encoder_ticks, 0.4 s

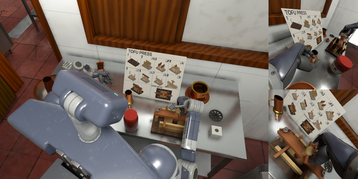R joints 33 37 -45 88 39 -78 -18, 554 -145 183, 0 0 -100, 80 59 0, 34, tips 10 15 123, 15 85 126, 6 43 74, -10 41 65, -21 39 60. L joints 77 52 -71 69 106 -80 -20, 469 310 202, -23 -73 -65, -96 30 0, 5, tips 15 -32 125, 16 -61 125, 6 -44 74, -10 -40 66, -22 -39 60. Torso joints 771. Base. Camera -107 -258 1179, 51 34 -79, 53 -85 -2
2421,2468,1541,3054,2491,1157,1846,34,10,15,123,15,85,126,6,43,74,-10,41,65,-21,39,60,2923,2635,1240,2829,3253,1140,1819,5,15,-32,125,16,-61,125,6,-44,74,-10,-40,66,-22,-39,60,771,0,0,2048

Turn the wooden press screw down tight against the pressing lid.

2354,2480,1525,3040,2503,1163,1847,44,16,4,124,15,85,126,6,43,73,-10,41,65,-21,39,60,2921,2635,1241,2826,3253,1140,1818,5,15,-32,125,15,-61,125,6,-44,74,-10,-40,66,-21,-39,60,771,0,0,2048
